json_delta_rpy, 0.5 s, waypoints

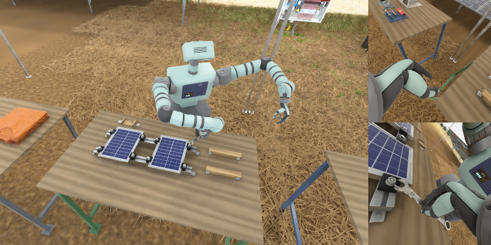R 410 -69 75, 0 -4 -100, -92 -39 1, 10, tips 13 27 105, 18 49 105, 4 49 106. L 521 398 191, 13 -72 -68, -67 -57 47, 15, tips 13 -20 104, 13 -59 105, 5 -37 62. Base. Camera 1122 -432 966, -67 24 -70, 31 95 3

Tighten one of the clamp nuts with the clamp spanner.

{"right": {"position": {"x": 4.2, "y": -4.6, "z": -1.1}, "rotation": {"roll": -0.5, "pitch": -0.5, "yaw": 0.5}, "grip": 0.00, "thumb": {"thumb_x": 0.8, "thumb_y": 8.0, "thumb_z": -2.0}, "index": {"index_x": -0.3, "index_y": -4.9, "index_z": -1.7}, "middle": {"middle_x": 0.1, "middle_y": -3.1, "middle_z": -1.2}}, "left": {"position": {"x": 0.0, "y": 0.1, "z": 0.0}, "thumb": {"thumb_x": 0.1, "thumb_y": 0.1, "thumb_z": 0.0}, "index": {"index_x": -0.1, "index_y": -0.1, "index_z": 0.0}, "middle": {"middle_x": -0.4, "middle_y": 0.0, "middle_z": -0.4}}, "base": {"forward": 0.0, "left": -0.1, "turn_left": 0.0}}
